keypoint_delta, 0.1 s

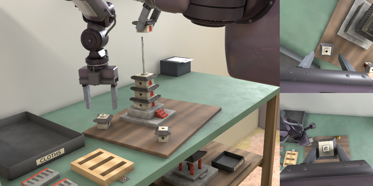R 13 109 1020, -42 87 27, 53 -1 85, 58. L -137 340 950, 1 100 0, 98 -1 -22, 74. Base. Camera 1249, -2 31 95, 100 5 0

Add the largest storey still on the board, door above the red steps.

R491502497503500508499501497 L500500500501500500501500500 B500500500
